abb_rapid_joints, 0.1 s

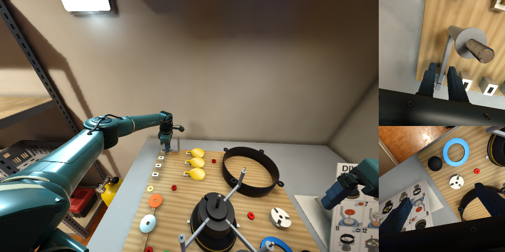R joints 136 63 -123 125 -69 86 -124, 352 -261 293, 0 0 -100, 0 100 0, 110. L joints 80 35 -99 48 -87 74 -60, 593 350 62, -1 2 -100, -96 -29 0, 20. Torso joints 433. Base. Camera 113 32 581, 79 30 -54, 35 -94 0
T_ROB_R: MoveAbsJ [136.0,62.9,-123.3,125.0,-69.0,86.5,-124.5], vmax, fine, tool0;
T_ROB_R: g_MoveTo 110.0;
T_ROB_L: MoveAbsJ [79.6,34.9,-99.4,47.6,-86.8,73.8,-60.0], vmax, fine, tool0;
T_ROB_L: g_MoveTo 20.4;
Set_torso [432.5];
Set_base [0.0,0.0,0.0];

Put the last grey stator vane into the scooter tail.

T_ROB_L: MoveAbsJ [78.4,34.1,-99.3,46.1,-86.9,72.7,-60.6], vmax, fine, tool0;
Set_base [0.0,-0.1,0.0];
